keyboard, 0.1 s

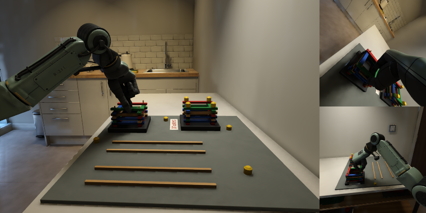R -112 185 682, 31 95 -2, 8 -1 100, 1, tips 21 42 148, 22 70 150, 8 55 76, -13 51 68. Base. Camera 284, 0 26 96, 100 2 0

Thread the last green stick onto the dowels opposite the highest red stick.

> f1 x1
